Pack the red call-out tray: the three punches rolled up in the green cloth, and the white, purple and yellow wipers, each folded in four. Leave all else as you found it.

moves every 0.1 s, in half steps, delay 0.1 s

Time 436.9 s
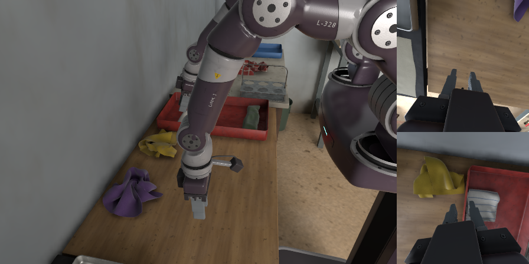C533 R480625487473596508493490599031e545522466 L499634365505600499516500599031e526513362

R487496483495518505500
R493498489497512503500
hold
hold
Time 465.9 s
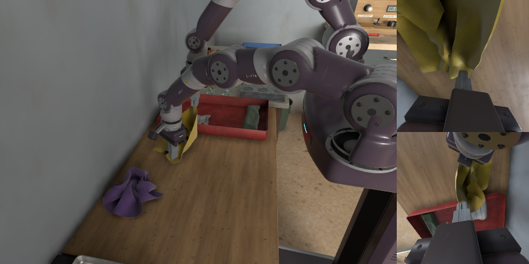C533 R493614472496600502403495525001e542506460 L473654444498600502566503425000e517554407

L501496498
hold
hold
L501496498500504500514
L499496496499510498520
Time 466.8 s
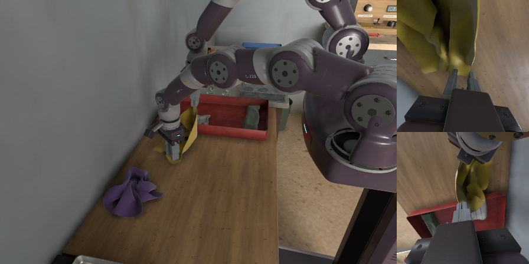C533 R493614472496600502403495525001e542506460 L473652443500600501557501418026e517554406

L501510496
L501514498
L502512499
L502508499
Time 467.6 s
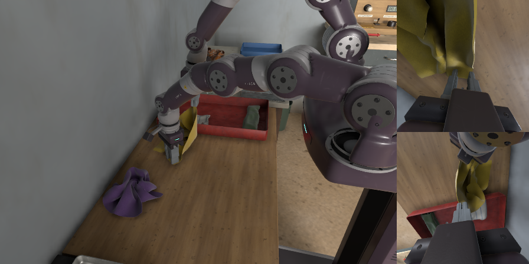C533 R493614472496600502403495525001e542506460 L472656443500600500555500417026e517559406

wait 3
L501500498
L501504498
L501504498
L501504498
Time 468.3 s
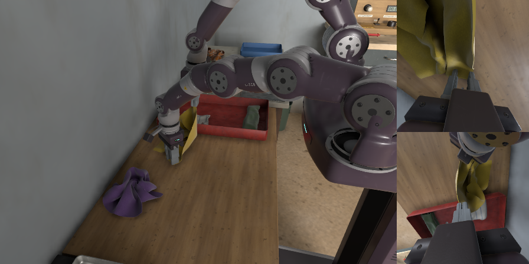C533 R493614472496600502403495525001e542506460 L472657443500600500555500417026e517560406

L501506498
hold
L501504498500500500497
L501506498500500500490
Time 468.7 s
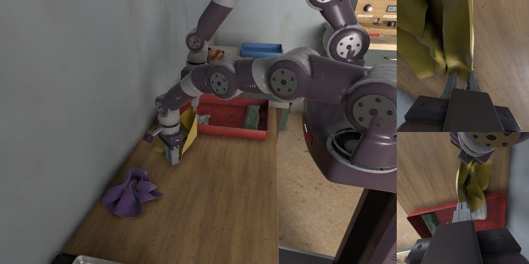C533 R494614472496600502403495525001e542506460 L472657443500600500555500417026e517561406

L501506498501500502490
L503504497500500500509
hold
hold
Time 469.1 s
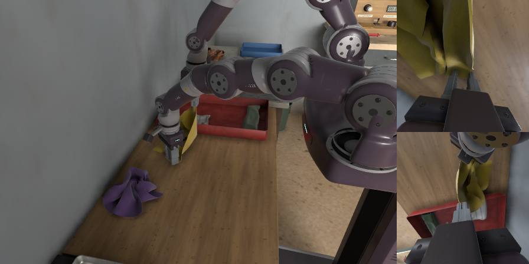C533 R494614472496600502403495525001e542506460 L472657443500600500555500417025e517561406

hold
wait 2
L503506497502500499495
L503504497
hold
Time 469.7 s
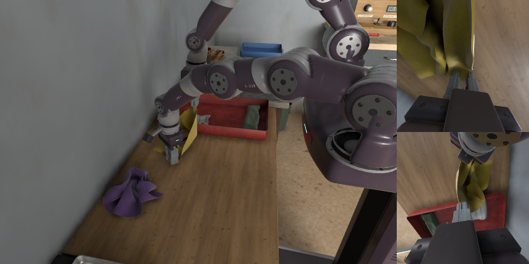C533 R494614472496600502403495525001e542506460 L472657443500600500555500417020e517561406

hold
L503504497501500502495
hold
L501504498500500500492
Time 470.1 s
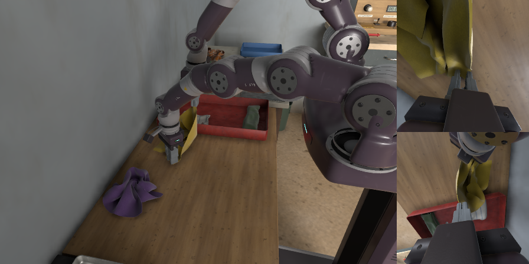C533 R493614472496600502403495525001e542506460 L472657443500600501555501417015e517560406

L501504498500500500492
L501504498500500500495
hold
hold
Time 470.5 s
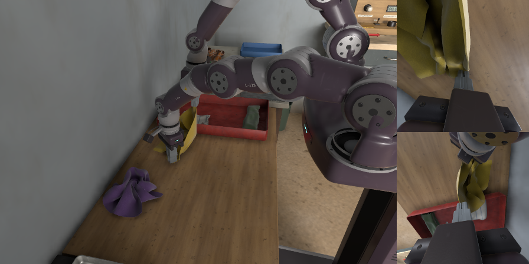C533 R494614472496600502403495525001e542506460 L472657443500600500555500417002e517560406

hold
hold
hold
L503504497
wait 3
L501498498
L503496497
L503490497
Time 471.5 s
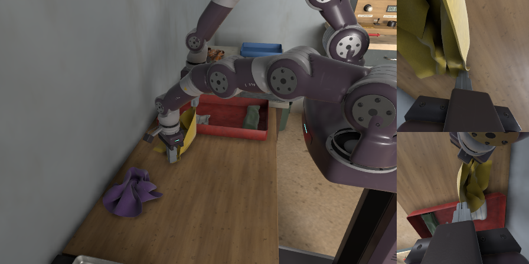C533 R493614472496600502403495525001e542506460 L472657443500600500555500417000e517560406

L504484499500500500514
L504480499500500500511
L503480497500500500514
L505480497
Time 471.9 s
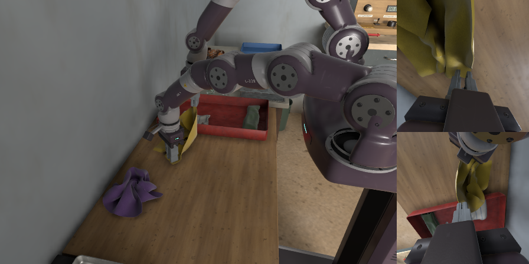C533 R493614472496600502403495525001e542506460 L473654443500600500555500417011e517557406

L505482497500500500516
L505484497
L503488497
hold
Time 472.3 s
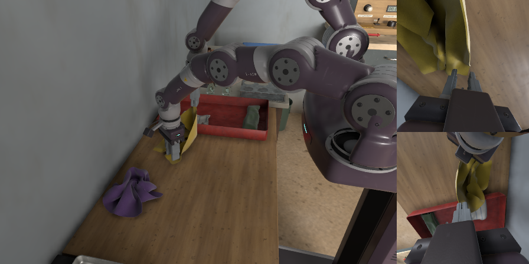C533 R493614472496600502403495525001e542506460 L473651442500600500555500417028e517552406

hold
hold
L502500499
L504504499500502500500
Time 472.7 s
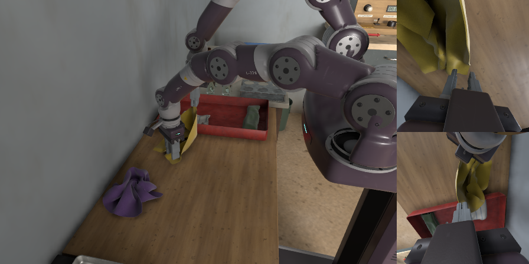C533 R493614472496600502403495525001e542506460 L473650442500600500555500417028e517552406

L504510501
L502514501
L503514503498502501500
L502516501
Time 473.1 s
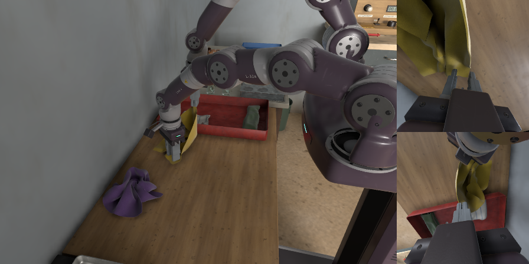C533 R493614472496600502403495525001e542506460 L474653443500600500554500416028e517555406

L502512501
L502506501
L502502499
hold
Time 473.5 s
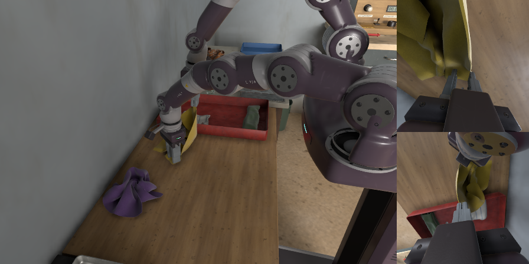C533 R493614472496600502403495525001e542506460 L474656444500600499554499416028e517559407

hold
hold
L502500499
L502504499
L503506497
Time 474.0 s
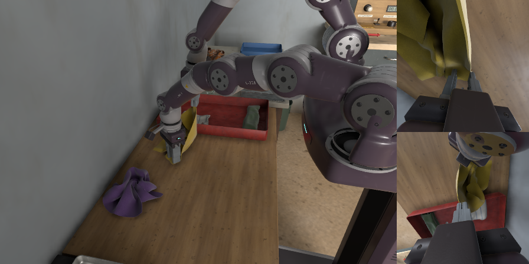C533 R493614472496600502403495525001e542506460 L474656444500600499554499416028e517559407

L503506497
L501506498
L503508497
hold
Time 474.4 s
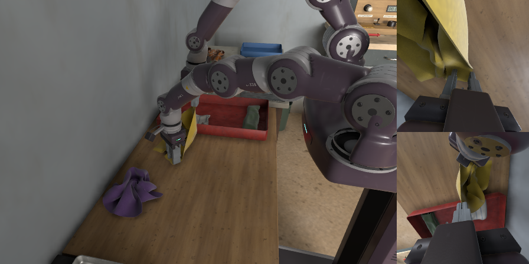C533 R494614472496600502403495525001e542506460 L474657444500600499554499416028e517560407

L501508498499500498500
hold
hold
hold
